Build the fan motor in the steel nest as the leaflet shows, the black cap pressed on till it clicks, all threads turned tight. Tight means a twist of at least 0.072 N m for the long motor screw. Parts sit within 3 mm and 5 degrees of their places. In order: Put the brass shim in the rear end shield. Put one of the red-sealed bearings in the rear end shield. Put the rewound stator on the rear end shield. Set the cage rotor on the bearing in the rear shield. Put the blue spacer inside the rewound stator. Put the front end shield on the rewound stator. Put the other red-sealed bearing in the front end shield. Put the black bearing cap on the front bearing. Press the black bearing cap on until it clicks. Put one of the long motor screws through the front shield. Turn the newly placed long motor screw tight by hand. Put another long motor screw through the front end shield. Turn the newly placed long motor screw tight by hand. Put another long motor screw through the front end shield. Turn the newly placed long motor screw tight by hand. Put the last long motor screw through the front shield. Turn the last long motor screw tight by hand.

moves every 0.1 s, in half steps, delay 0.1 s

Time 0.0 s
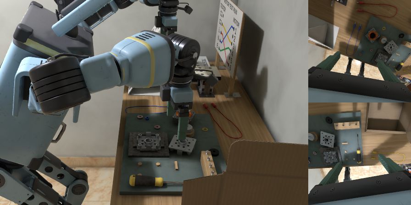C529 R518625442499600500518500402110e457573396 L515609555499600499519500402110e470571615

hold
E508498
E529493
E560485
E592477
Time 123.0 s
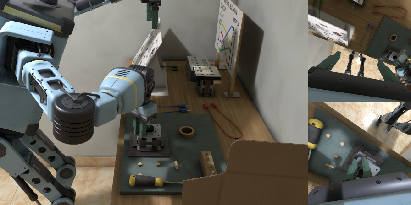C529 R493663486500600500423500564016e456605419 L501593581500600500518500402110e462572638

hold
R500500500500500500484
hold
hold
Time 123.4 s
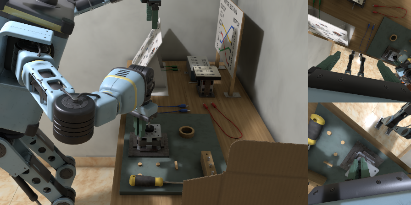C529 R493663486500600500422500563008e456605419 L500593581500600500518500402110e462572638

hold
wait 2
R502500499500548500500
R502500499500594500500e503494501
R502500499500610500500
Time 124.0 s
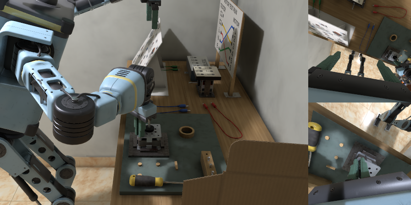C529 R493663487500600500457500590008e456605419 L500593581500600500518500402110e462572638

R503500498500612500500
R503498498500612500500
R502498496500612500500
R502498496500612500500
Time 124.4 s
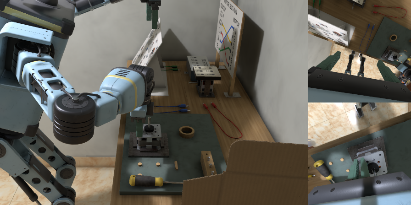C529 R493663487500600500539500592008e456606419 L500593581500600500518500402110e462572638

R502498496500612500500
R502498496500612500500e501494502
R501498495500612500500
R501498495499614503500
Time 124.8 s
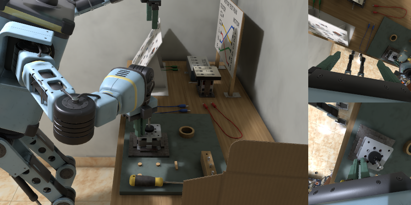C529 R493663487500600501590499543008e456606418 L501593581500600500518500402110e462572638

R501498495499612503500
R500498493498612501500
R500498493498614501500
R499498494498612501500
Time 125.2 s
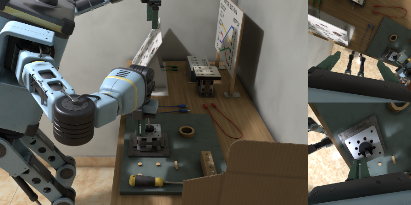C529 R493663487500600501592500461008e456607419 L501593581500600500518500402110e462572638

R499498494498612501500e500496500
R499498494499612503500
R497498495501612502500
R497498495499612503500
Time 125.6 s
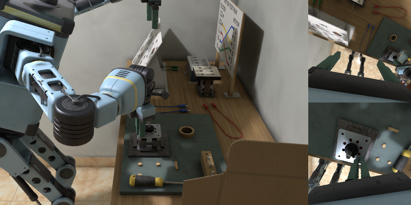C529 R493664487501600501533500406008e456607419 L501593581500600500518500402110e462572638

R497498495499614503500
R497498495499612503500e498498497
R498498497501612502500
R496498498501612502500
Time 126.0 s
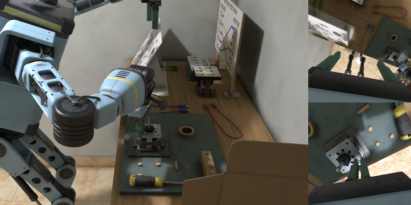C529 R493664487500600500443501418008e456607419 L501593581500600500518500402110e462572638

R496498498501610502500
R496498498501612502500e500496500
R499498498499612503500
R499498498499612503500
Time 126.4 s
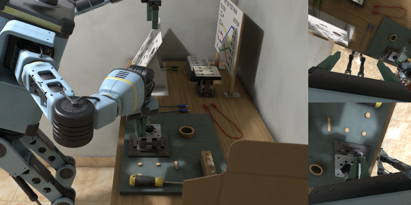C529 R493664486500600500401500488008e456608419 L501593581500600500518500402110e462572638

R499498498500596500510
R500498500500518500508
R500498500500434500500
R500500500499398498500
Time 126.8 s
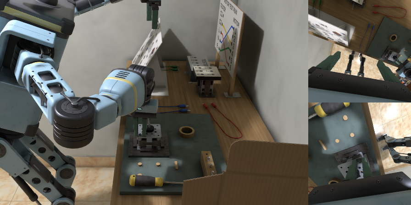C529 R493663486500600500400500493016e456608419 L500593581500600500518500402110e462572638

R500500500499390498500e498494497
R500500500500390500500
R500500500500388500500
R498502501499388498500
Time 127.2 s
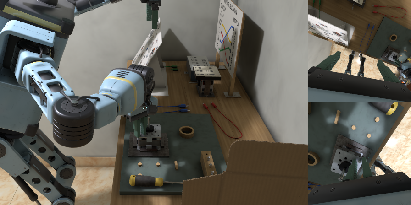C529 R493663486500600500439500421016e456608419 L500593581500600500518500402110e462572638

R500500500499390498500e500496500
R500500500498390501500
R500500500500392500500
R500500500499390498500
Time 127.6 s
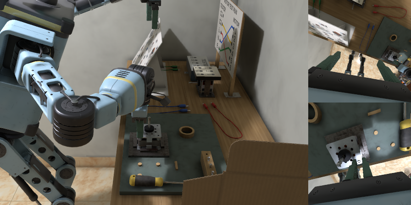C529 R493663486500600500527500404016e456607419 L501593581500600500518500402110e462572638

R500500500499388498500e502492499
R500500500499388498500
R500498500499390498500
R500498500499390498500
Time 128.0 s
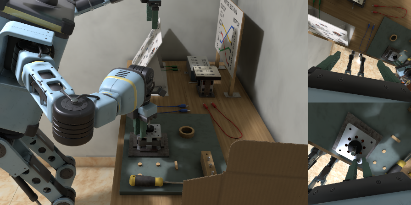C529 R493663486500600500590500456016e456606418 L501593581500600500518500402110e462572638

R500500500500390500500
R500502500498390501500
R500500500499388498500e501496502
R500500500499390498500
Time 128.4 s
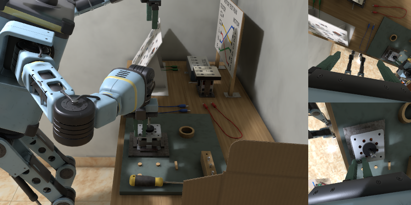C529 R493663486500600500593500538016e456606418 L501593581500600500518500402110e462572638

R500500500499390498500
R500502500500390500500
R500500500500390500500e502492499
R500500500499390498500
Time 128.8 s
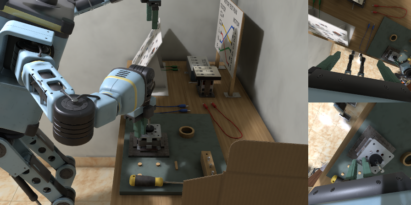C529 R493664486499600500534500594016e456606419 L501593581500600500518500402110e462572638

R500498500499390498500
R500498500499390498500
R500500500500388500500
R500500500500390500500
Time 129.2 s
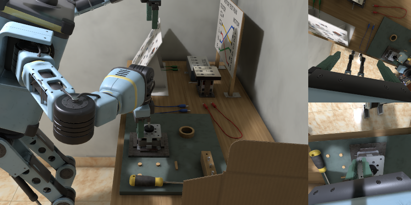C529 R493663486500600500453500588016e456606419 L501593581500600500518500402110e462572638

R500500500499398498500
R500500500499436498500e499494498
R500500500500476500500
hold
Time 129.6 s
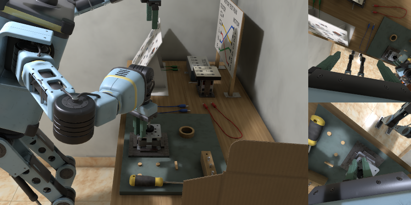C529 R493663486500600500423500563016e456605419 L500593581500600500518500402110e462572638

R500502500500502500484
R500500500500502500500
hold
hold
